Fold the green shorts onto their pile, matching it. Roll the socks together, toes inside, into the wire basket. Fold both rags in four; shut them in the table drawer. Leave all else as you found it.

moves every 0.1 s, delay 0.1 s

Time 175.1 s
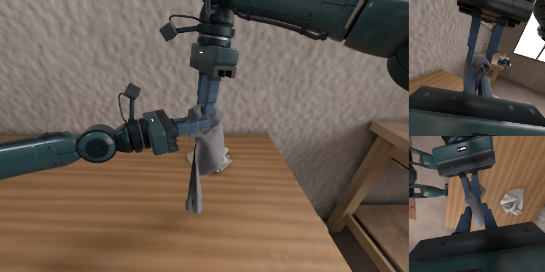C531 R498539342486599494457500591025e562502299 L500544342591500541541500409007e383543285 E500531

hold
hold
hold
hold
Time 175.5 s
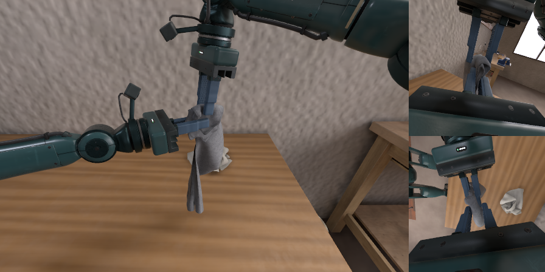C531 R498539342486599494458500591025e562502299 L500544342591500541541500409007e383543285 E500531

R501494500500500500504
R502487500500500500514
R504480501
R508477502500500500516
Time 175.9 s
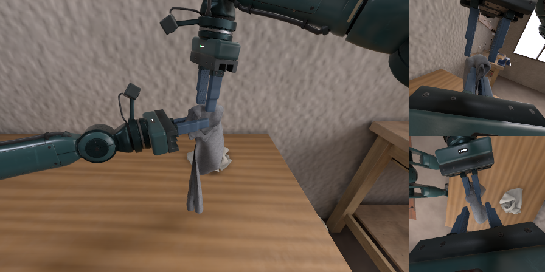C531 R499536342486599494458500591039e562501298 L500544342591500541541500409007e383543285 E500531

R514480506
R520485508500500500516
R524491511
R526494511500500500509
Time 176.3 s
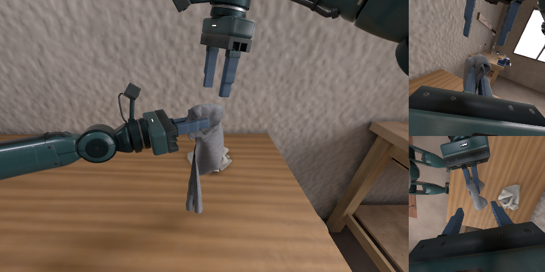C531 R505528345486599494458500591063e562499297 L500544342591500541541500409007e383543285 E500531

R526497512
R525498511500500500504
R520499510
R515499507
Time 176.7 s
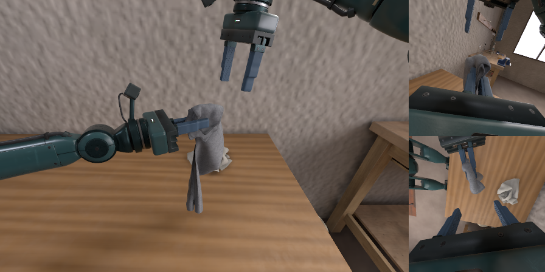C531 R516527350486599494458499591075e566499297 L500544342591500541541500409007e383543285 E500531

R508500503
R503500501
hold
hold
L500500500512500505500
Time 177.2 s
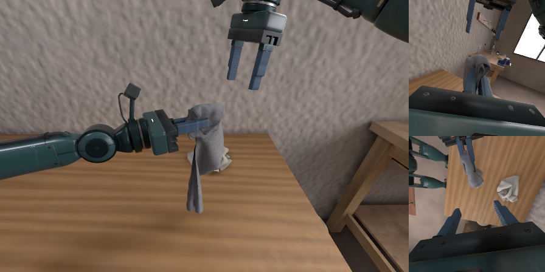C531 R519527351486599494458500591075e567500297 L500544342591500541541500409007e383543285 E500531

L500500500525500511500
L500500500530500514500
L500500500530500514500
L501500499530500513500
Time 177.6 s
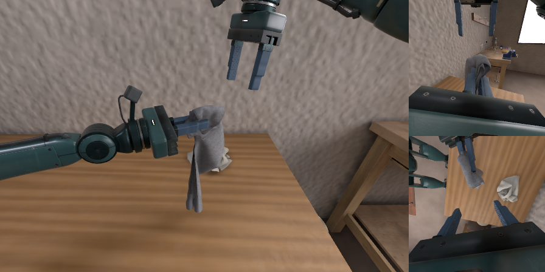C531 R519527351486599494458500591075e567500297 L500544343591500541539530413007e383543285 E500531

L501500499530500513500
Re500500500 L501500499530500514500e500494500
L500499499531500514500
L500499500531500513500
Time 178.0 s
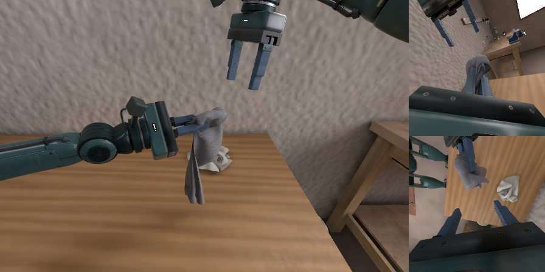C531 R519527351486599494458500591075e567500297 L500544342591500541528571435007e383543285 E500531

L500501500530500513500
L501500500530500513500
L501500499530500514500
L500500499530500514500
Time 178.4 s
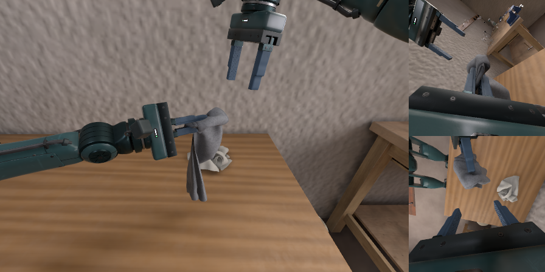C531 R519527351486599494458500591075e567500297 L500544342591500541512596473007e383543285 E500531

L500499500530500513500
L500500500530500513500
L500500500530500513500
L500500500531500513500
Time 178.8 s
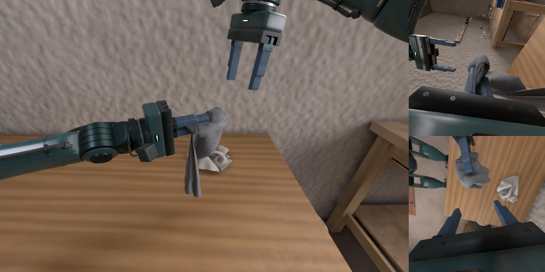C531 R519527351486599494458500591075e567500297 L501544342591500541493598517007e383543285 E500531

L500500500531500513500
L500500500530500514500
L500500500530500514500
L500500500530500513500
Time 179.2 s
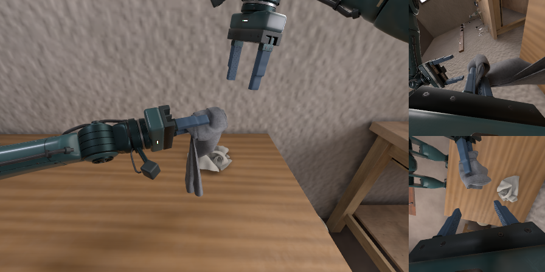C531 R519527351486599494458500591075e567500297 L500544342591500540475578557007e383543285 E500531

L500501500530500513500
L500500500530499513500
L500499500530499513500
L500500499530500514500
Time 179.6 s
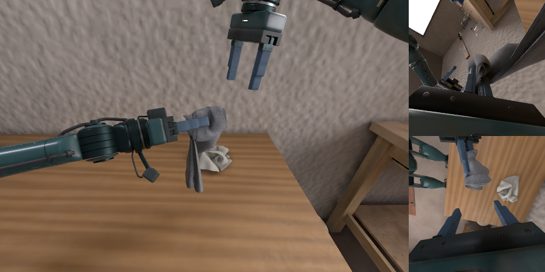C531 R519527351486599494458500591075e567500297 L500544343591500541463541583007e383544285 E500531

L500500500528500513500
L500500500518500508500
L500500500507500503500
hold
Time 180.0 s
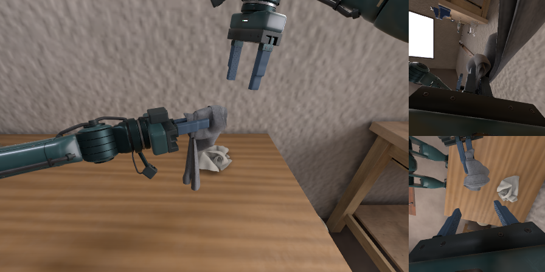C531 R519527351486599494458500591075e567500297 L500544342591500541459501591007e383544285 E500531

hold
hold
hold
L500500500512500505500
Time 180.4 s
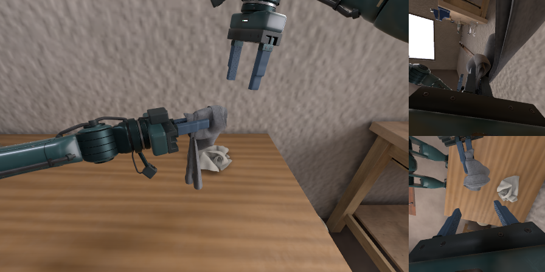C531 R519527351486599494458500591075e567500297 L500544342591500541459500591007e383544285 E500531

L500500500525500511500
L500500500531500514500
L500500500531500514500
L500500500530500513500
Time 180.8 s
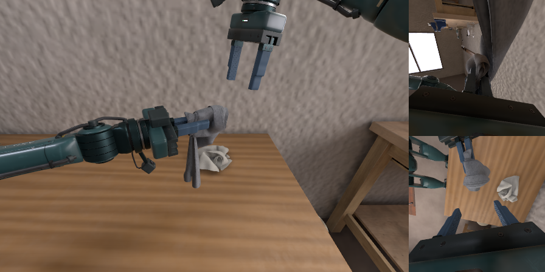C531 R519527351486599494458500591075e567500297 L500544342591500541461470587007e383544285 E500531

L500500500530500513500
L500500500530500513500
L500500500530500514500
L500500500531500514500
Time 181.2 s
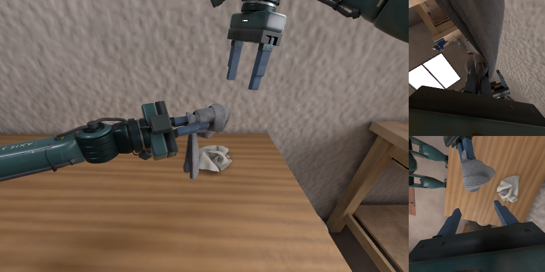C531 R519527351486599494458500591075e567500297 L500544342591500541471429565007e383544285 E500531

L500500500531500513500
L500501500530500513500
L500500500530500513500
L500500500530500514500
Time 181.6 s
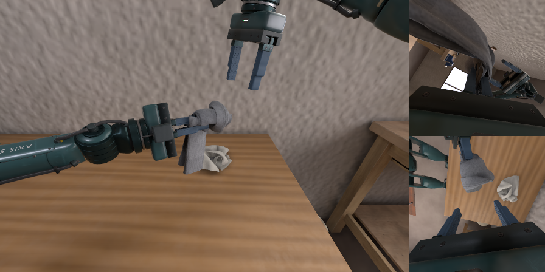C531 R519527351486599494458500591075e567500297 L500544342591500541488404527007e383544284 E500531

L500500500530500514500
L500500500531500513500
L500500500531500513500
L500500500530500513500
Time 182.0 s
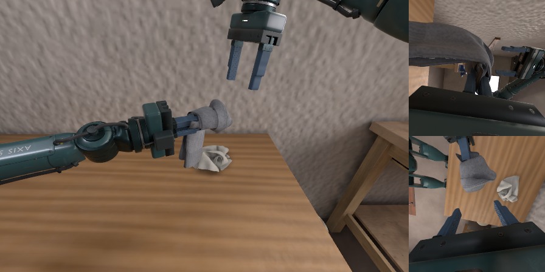C531 R519527351486599494458500591075e567500297 L500544342591500541507402483007e383544285 E500531

L500500500530500513500
L500500500530500514500
L500500500530500514500
L500500500530500513500
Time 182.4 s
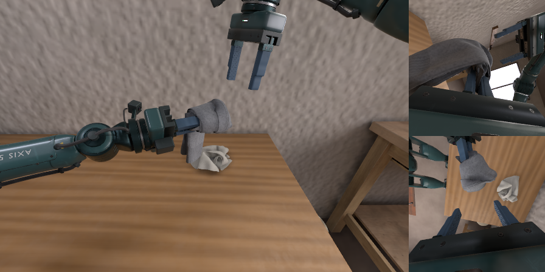C531 R519527351486599494458500591075e567500297 L500544342591500541525422443007e383544285 E500531

L500500500530500513500
L500500500530500513500
L500500500530500513500
L500500500530500513500
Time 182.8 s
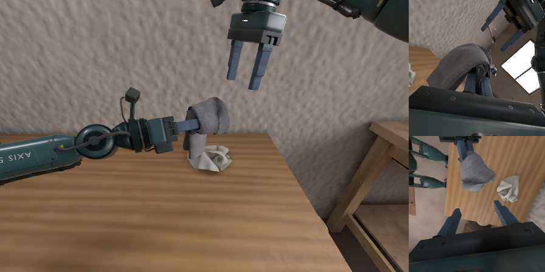C531 R519527351486599494458500591075e567500297 L500544342591500541537459417007e383543285 E500531

L500499500528500513500
L500500500518500508500
L500500500507500503500
hold
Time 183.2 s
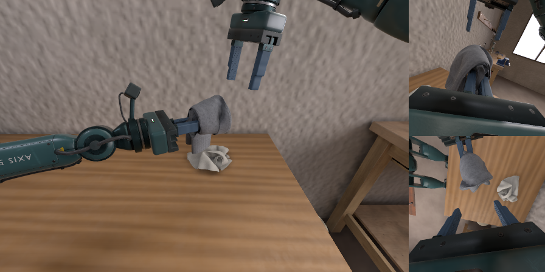C531 R519527351486599494458500591075e567500297 L500544342591500541541499409007e383543285 E500531

hold
hold
hold
hold
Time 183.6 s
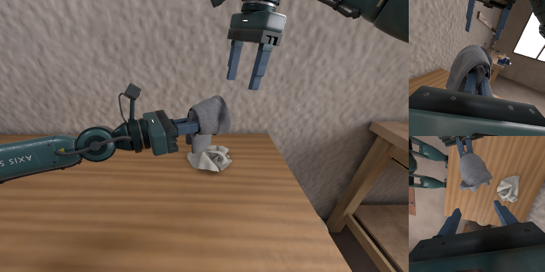C531 R519527351486599494458500591075e567500297 L500544342591500541541500409007e383543285 E500531

hold
hold
hold
hold
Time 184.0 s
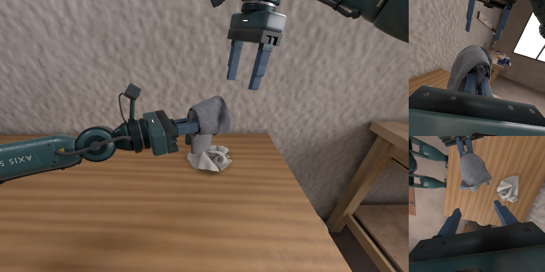C531 R519527351486599494458500591075e567500297 L500544342591500541541499409007e383543285 E500531

hold
hold
hold
hold
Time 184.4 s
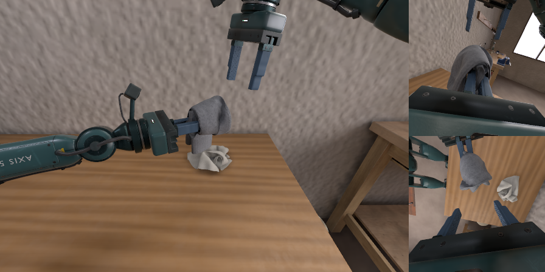C531 R519527351486599494458500591075e567500297 L500544342591500541541499409007e383543285 E500531

hold
hold
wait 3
R496500499500500499503
R491500498500500498512
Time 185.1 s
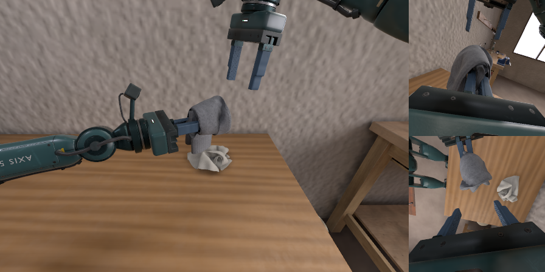C531 R519527351486599494458500591075e567500297 L500544342591500541541499409007e383543285 E500531

R485500496501501497500
R482501495502501496523 L500500500
R480501494503501494500
R480502494503501494526
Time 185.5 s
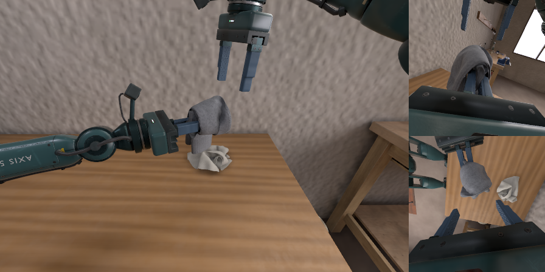C531 R512527350491600496458500591089e563499297 L500544342591500541541499409007e383543285 E500531

R482504494502501494500
R485508495502500494500
R488514496
R492519497501500499500e503501501
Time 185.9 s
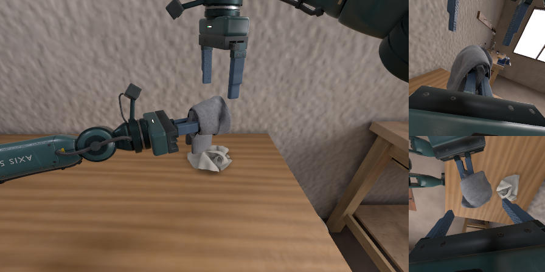C531 R505529347500600499459501591110e556498296 L500544342591500541541499409007e383543285 E500531

R497522499
R499522499
R499522499
R499522499500500500496
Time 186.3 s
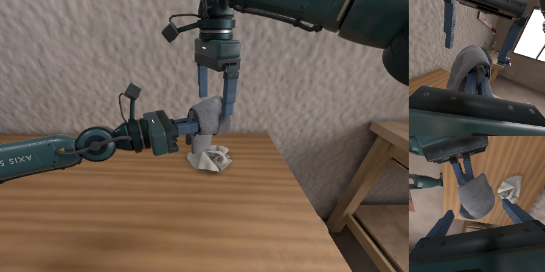C531 R504538346500600500459500591110e558499297 L500544342591500541541499409007e383543285 E500531

R500521499
R501521499
R501517499
R500512500
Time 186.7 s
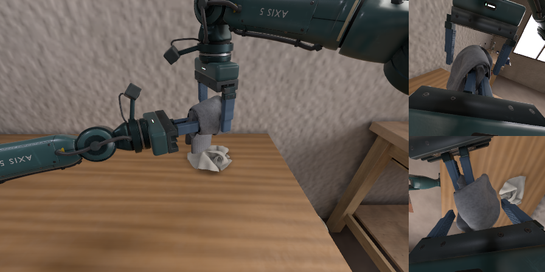C531 R504547346500600500459500591106e562502299 L500544342591500541541499409007e383543285 E500531

R500507500
hold
hold
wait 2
R500499500500500500492
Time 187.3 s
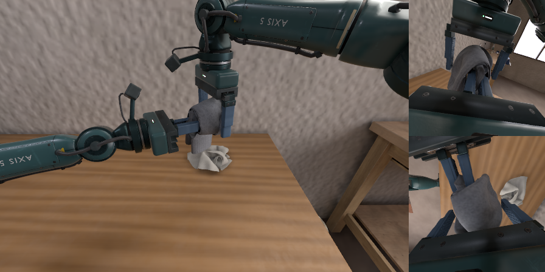C531 R504550346500600500459500591106e563503300 L500544342591500541541499409007e383543285 E500531

hold
hold
hold
R500500499500500500486
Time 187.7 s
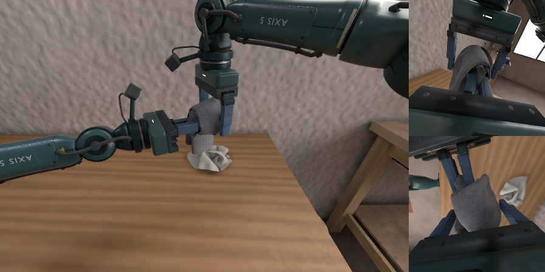C531 R504549346500600500459500591098e563503300 L500544342591500541541499409007e383543285 E500531

hold
hold
hold
hold
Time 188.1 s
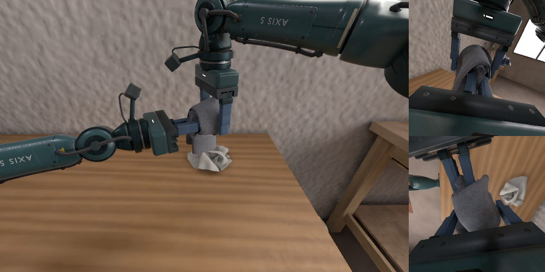C531 R504549346500600500459500591084e563503300 L500544342591500541541499409007e383543285 E500531

hold
hold
hold
hold
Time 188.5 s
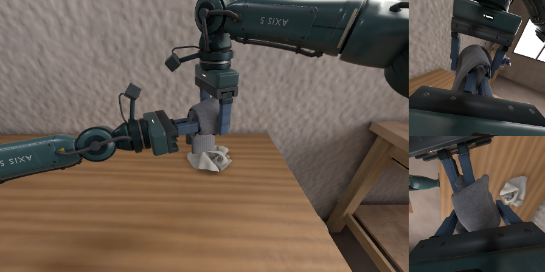C531 R504549346500600500459500591084e563503300 L500544342591500541541499409007e383543285 E500531

hold
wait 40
R500500500500500500490
R501500499500500500490
R501500499500500500490
